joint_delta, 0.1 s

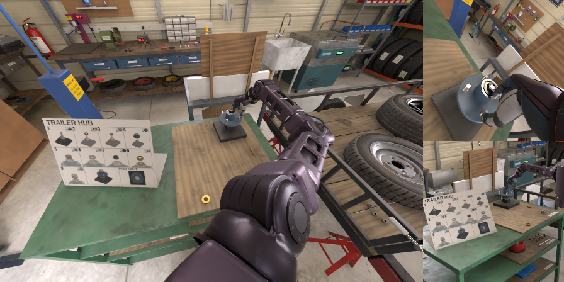R joints -45 67 60 76 79 -60 -12, 310 -655 1026, 3 -1 -100, 92 -40 3, 24, tips 13 15 104, 11 67 105, 6 37 62, -8 34 55, -18 33 50. Torso joints 742. Base. Head -57 47. Camera 92 -72 1463, 37 -57 -73, -84 -55 0

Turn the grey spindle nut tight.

R501500491525503496508498t500500500i501495500m500500500r500500501l501500499 B500500500
